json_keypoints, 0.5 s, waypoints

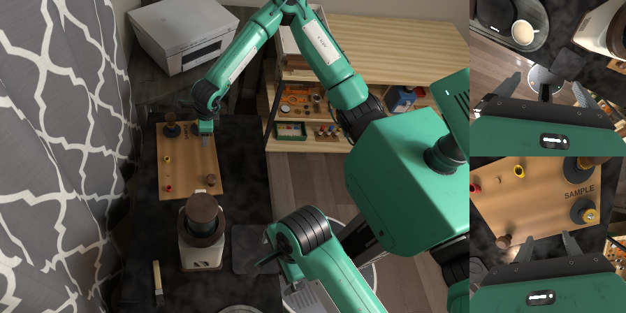R 502 -448 110, 0 -2 -100, -28 -96 1, 60. L 496 71 290, 0 0 -100, 0 -100 0, 110. Camera 717 192 1000, -27 -49 -83, -93 35 10
{"right": {"points": [501.3, -446.3, 229.5, 513.0, -409.9, 109.0, 490.4, -486.7, 110.2]}, "left": {"points": [496.6, 70.7, 409.8, 496.3, 5.9, 289.7, 496.3, 135.9, 289.9]}}

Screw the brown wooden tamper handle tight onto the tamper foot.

{"right": {"points": [517.6, -308.8, 195.0, 527.7, -270.5, 74.9, 508.3, -348.1, 75.2]}, "left": {"points": [496.3, 70.8, 409.9, 496.0, 5.9, 289.9, 496.0, 135.9, 290.0]}}
